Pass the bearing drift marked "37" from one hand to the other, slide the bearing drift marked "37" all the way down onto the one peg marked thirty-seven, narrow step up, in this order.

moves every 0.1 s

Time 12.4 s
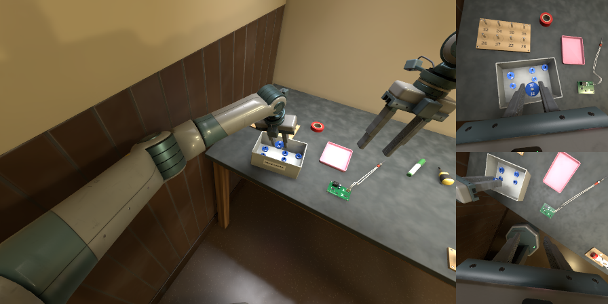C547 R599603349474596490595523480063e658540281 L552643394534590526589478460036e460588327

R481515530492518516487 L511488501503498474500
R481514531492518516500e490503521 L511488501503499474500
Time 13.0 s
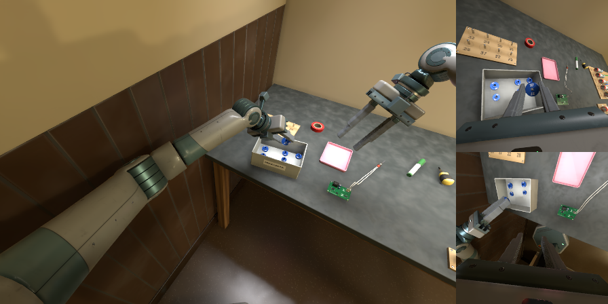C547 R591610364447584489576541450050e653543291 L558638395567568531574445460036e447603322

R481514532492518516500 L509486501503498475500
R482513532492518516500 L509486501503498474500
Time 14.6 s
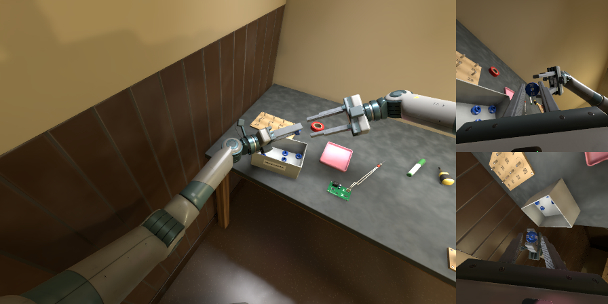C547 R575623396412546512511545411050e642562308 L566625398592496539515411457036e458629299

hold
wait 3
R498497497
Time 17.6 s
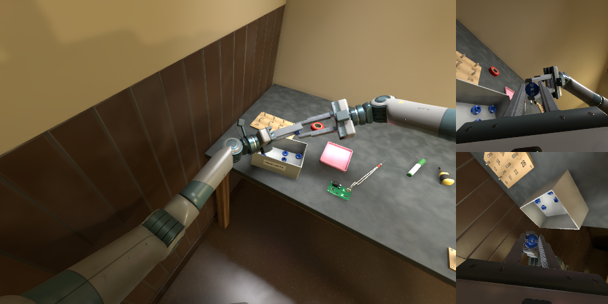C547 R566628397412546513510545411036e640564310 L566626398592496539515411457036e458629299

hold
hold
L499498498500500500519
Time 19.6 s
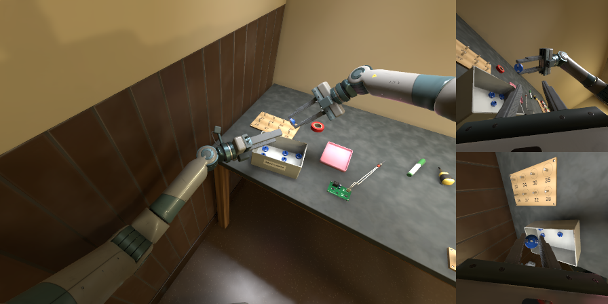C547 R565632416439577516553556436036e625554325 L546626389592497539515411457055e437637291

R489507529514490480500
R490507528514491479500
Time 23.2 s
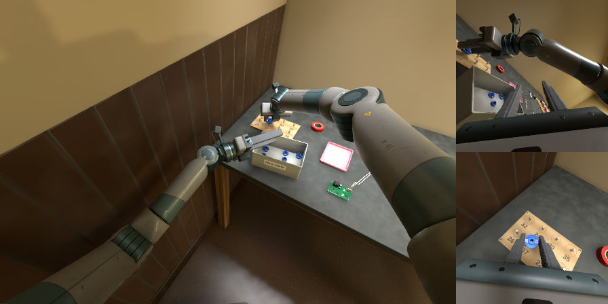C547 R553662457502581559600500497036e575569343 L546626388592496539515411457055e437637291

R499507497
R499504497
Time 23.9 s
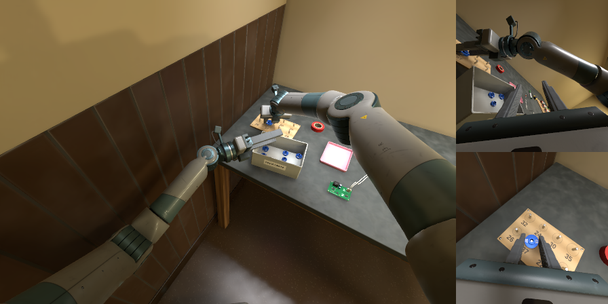C547 R553665457502581559600500497036e574572343 L546626389592496539515411457055e437637292

R499500498
R499504498
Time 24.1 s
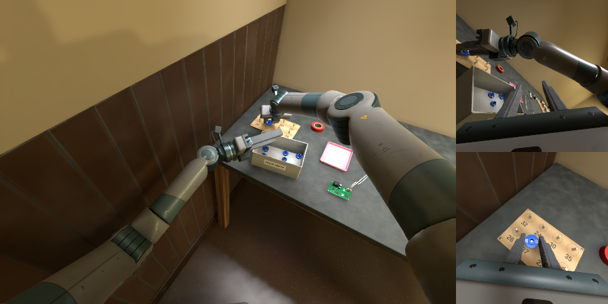C547 R553665457502581559600500497036e574572343 L546626389592496539515411457055e437637292

R499507498
R499508498
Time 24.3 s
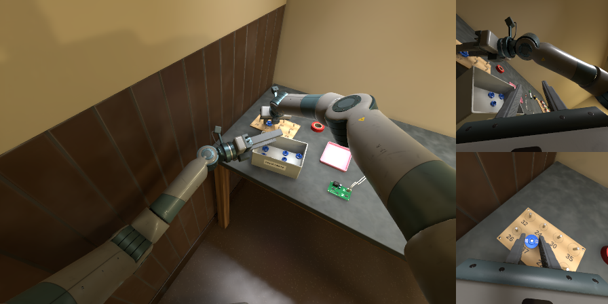C547 R553666457502581559600500497036e573573343 L546626389592496539515411457055e437637292

R499505499
hold
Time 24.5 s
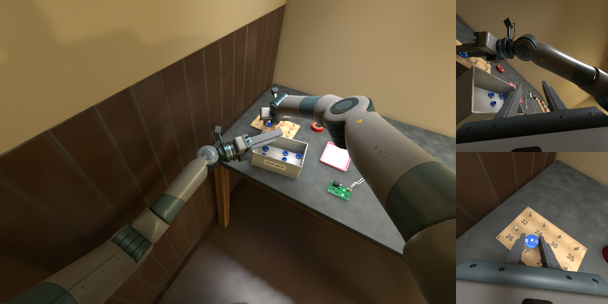C547 R553668457502581559600500497036e572574343 L546626389592496539515411457055e437637292

hold
hold
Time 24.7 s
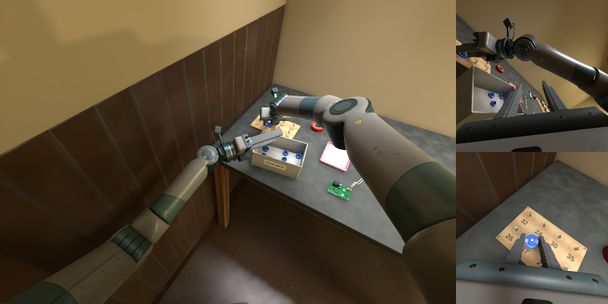C547 R553668457502581559600500497036e572575343 L546626389592496539515411457055e437637292

hold
R499499498500500500511
hold
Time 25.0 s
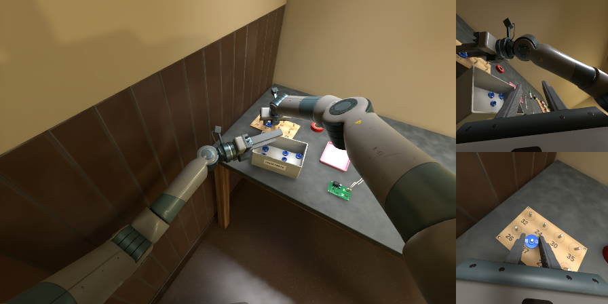C547 R553668457502581559600500497036e572575343 L546626389592496539515411457055e437637292

hold
hold
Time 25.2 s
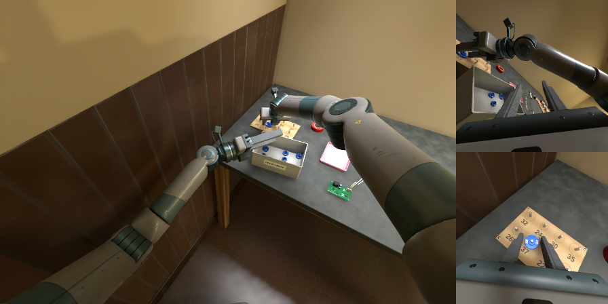C547 R553668457502581559600500497046e572575343 L546626389592496539515411457055e437637292

R499497497
R499490497 L499499499
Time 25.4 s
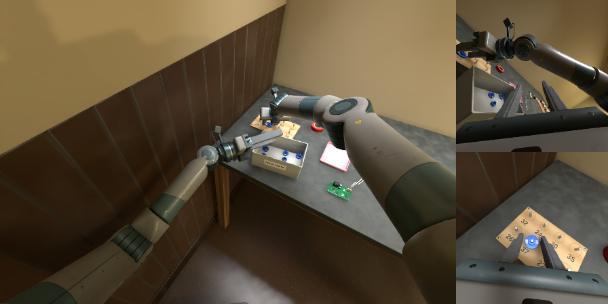C547 R553668457502581559600500497047e572575343 L546626389592496539515411457055e437637292

R499481497
R500466493
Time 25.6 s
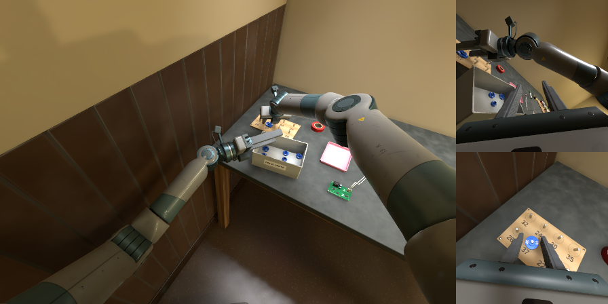C547 R553665457502581559600500497047e573573343 L546626389592496539515411457055e437637291

R500456488e529464501
R500450484
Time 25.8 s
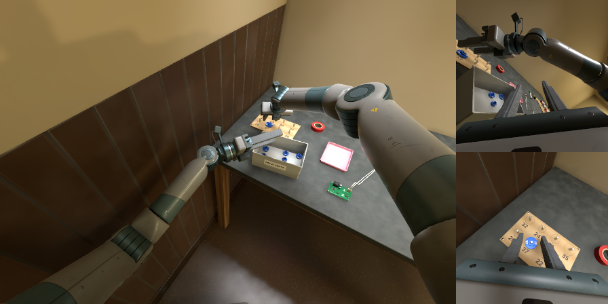C547 R553658455502581559600500497047e578567344 L546626388592496539515411457055e437637291

R499451482
R499459485
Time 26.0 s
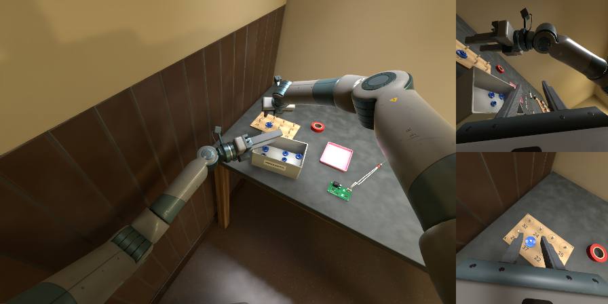C547 R553651453502581559600500497047e583560343 L546626389592496539515411457055e437637291

R498469488
R499482492500500500500
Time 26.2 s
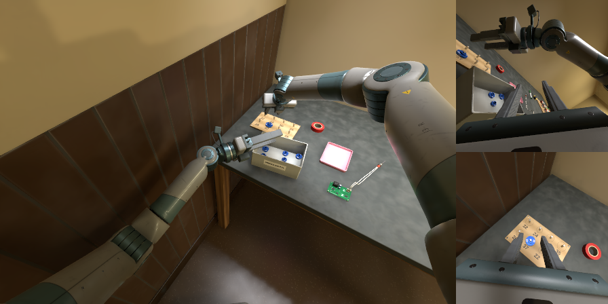C547 R553646451502581559600500497047e587555343 L546626389592496539515411457055e437637291

R499490495
hold
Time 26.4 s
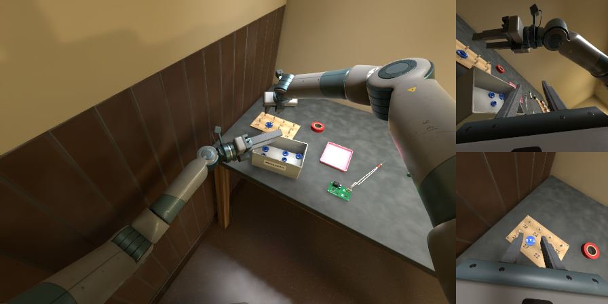C547 R553645451502581559600500497047e588553343 L546626389592496539515411457055e437637291

hold
hold
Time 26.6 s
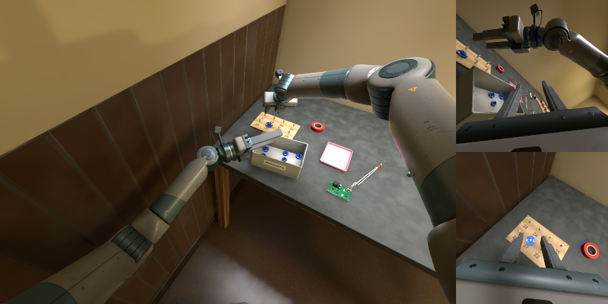C547 R553645451502581559600500497047e588553343 L546626389592496539515411457055e437637291

hold
hold
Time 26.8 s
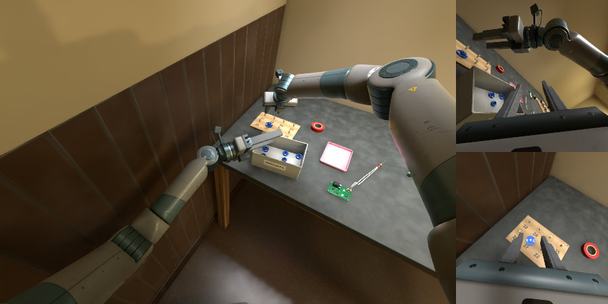C547 R553645451502581559600500497047e588553343 L546626389592496539515411457055e437637291

hold
hold
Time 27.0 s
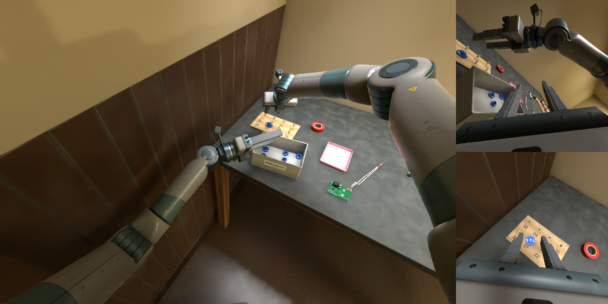C547 R553645451502581559600500497047e588553343 L546626389592496539515411457055e437637291

hold
hold
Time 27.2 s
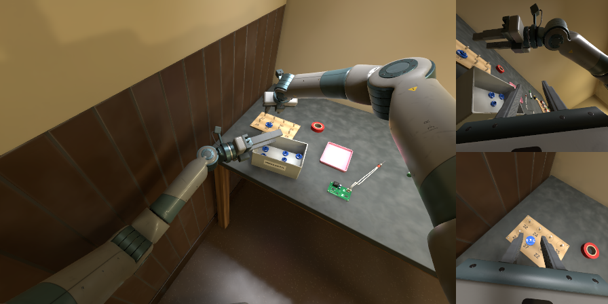C547 R553645451502581559600500497047e588553343 L546626389592496539515411457055e437637291

done
